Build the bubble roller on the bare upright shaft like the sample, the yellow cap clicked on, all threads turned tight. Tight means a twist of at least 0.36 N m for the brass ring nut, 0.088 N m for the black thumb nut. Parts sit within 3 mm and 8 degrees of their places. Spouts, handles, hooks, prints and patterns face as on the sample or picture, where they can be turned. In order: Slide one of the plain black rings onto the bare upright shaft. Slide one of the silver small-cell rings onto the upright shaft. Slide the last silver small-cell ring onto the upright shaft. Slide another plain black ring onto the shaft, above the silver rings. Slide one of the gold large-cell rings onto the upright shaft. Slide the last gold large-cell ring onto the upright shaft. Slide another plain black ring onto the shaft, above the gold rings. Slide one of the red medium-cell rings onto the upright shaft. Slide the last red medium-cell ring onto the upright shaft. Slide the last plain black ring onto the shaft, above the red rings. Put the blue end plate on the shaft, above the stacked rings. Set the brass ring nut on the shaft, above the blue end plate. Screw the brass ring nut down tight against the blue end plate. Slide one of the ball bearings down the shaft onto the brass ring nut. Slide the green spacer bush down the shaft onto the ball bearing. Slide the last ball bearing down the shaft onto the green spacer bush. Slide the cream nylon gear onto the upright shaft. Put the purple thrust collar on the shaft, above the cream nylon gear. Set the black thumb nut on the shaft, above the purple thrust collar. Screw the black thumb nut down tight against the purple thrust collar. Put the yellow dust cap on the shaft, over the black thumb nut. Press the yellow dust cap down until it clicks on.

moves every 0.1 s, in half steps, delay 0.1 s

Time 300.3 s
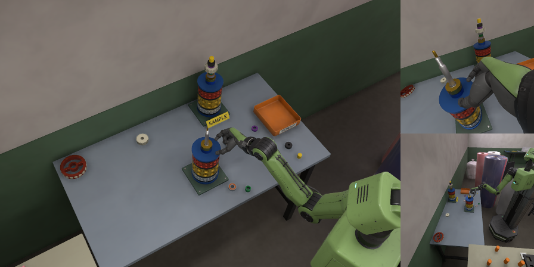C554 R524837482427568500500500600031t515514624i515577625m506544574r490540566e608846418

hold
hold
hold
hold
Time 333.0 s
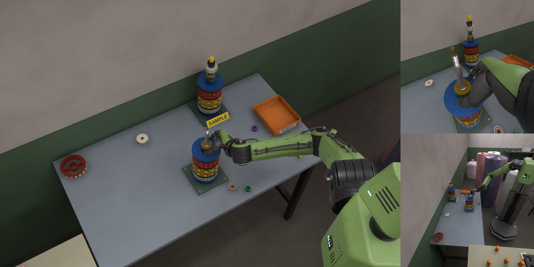C554 R516838481440579515527503596034t515514625i515581625m506544572r490541564e611794453

R493498504506474506500
R497500505504470507500
R501500504504466507500
R501500502502464506500
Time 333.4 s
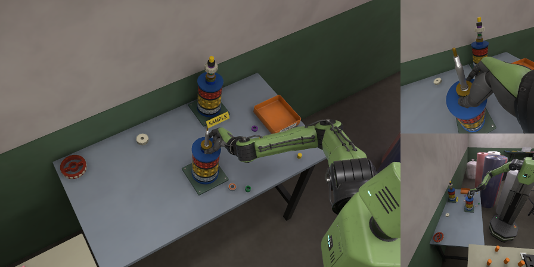C554 R514838482435576507510500600031t515515625i515578626m506543574r490541566e615787457

R499500503501464502500
R499500504500464500500
R499500504499464498500
R499498504499464496500
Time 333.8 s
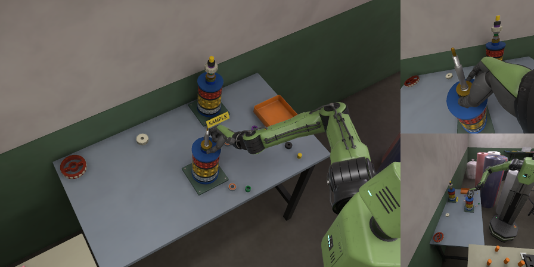C554 R514838483434574489482499598031t515515625i515578626m506543574r490541566e617773464

R497498503499464496500
R497500503499464498500
R499500503500468500500
R499500503501476502500
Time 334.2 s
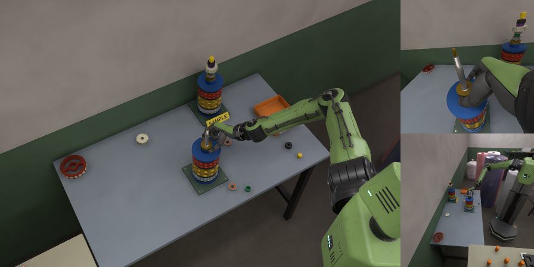C554 R514838483441575471456500590031t515515625i515578626m506543574r490541566e615763468

R498498501501486502500
R500500500501494502500
hold
Rt500501500i500498500
